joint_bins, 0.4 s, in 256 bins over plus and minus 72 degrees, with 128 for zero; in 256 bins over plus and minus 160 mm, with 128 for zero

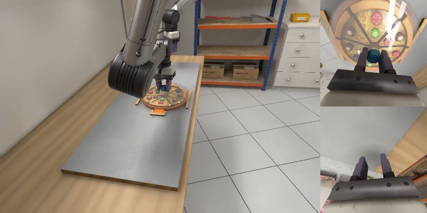R joints -5 69 -51 126 35 -65 19, 208 -341 127, 0 0 -100, 64 -77 0, 35. L joints 17 23 -89 113 18 -90 -5, 159 29 76, 0 0 -100, 100 -7 0, 31. Torso joints 581. Base. Camera -70 800 495, 26 -80 -54, -96 -27 -6

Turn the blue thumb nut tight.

128 128 128 128 128 128 128 95 150 125 103 128 140 137 64 68 128 128 128 128
